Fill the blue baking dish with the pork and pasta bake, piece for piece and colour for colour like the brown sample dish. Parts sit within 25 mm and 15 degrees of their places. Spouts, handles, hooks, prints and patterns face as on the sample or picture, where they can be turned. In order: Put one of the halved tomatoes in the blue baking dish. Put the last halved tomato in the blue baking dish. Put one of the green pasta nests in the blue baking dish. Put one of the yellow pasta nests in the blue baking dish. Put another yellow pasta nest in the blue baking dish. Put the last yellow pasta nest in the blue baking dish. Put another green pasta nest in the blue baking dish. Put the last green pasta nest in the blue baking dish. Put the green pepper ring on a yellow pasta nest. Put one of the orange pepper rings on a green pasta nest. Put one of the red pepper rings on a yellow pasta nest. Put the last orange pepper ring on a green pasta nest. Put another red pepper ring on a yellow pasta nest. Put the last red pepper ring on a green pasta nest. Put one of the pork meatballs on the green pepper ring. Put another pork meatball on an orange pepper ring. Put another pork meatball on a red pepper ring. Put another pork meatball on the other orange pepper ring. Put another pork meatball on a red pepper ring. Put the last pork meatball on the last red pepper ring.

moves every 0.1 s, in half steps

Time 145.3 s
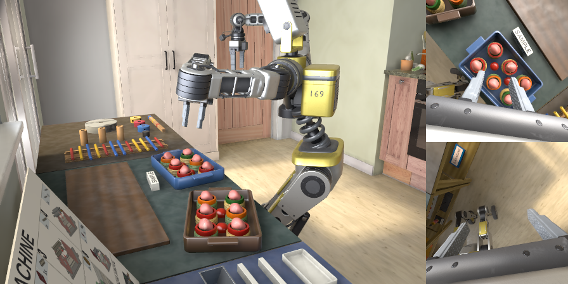C518 R529551690500600500539500592110e600498700 L481582551484594470411500546047e486537496

hold
hold
hold
hold
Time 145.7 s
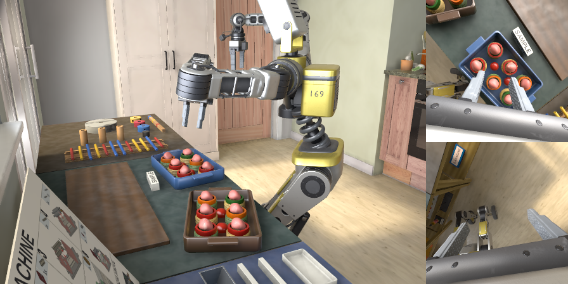C518 R529551690500600500539500592110e600498700 L481582551484594470411500546047e486537496

hold
hold
hold
hold
